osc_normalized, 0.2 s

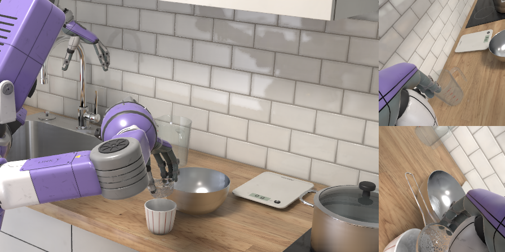R 488 58 131, 23 -17 -96, 57 82 -1, 58, tips 15 9 124, 21 82 125, 4 82 125, -12 76 122. L 318 483 330, 0 0 -100, -100 0 0, 96, tips 15 12 123, 21 -106 124, 4 -106 125, -13 -107 122. Camera 282 -1371 730, 18 94 -30, 98 -18 4

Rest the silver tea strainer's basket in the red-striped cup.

[0.002, -0.006, -0.001, 0.000, 0.000, 0.000, 0.10, 0.000, 0.000, 0.000, 0.000, 0.000, 0.000, 0.000, 0.000, 0.000, 0.000, 0.000, 0.000, 0.000, 0.000, 0.000, 0.000, 0.000, 0.000, -1.00, 0.000, 0.000, 0.000, 0.000, 0.000, 0.000, 0.000, 0.000, 0.000, 0.000, 0.000, 0.000]
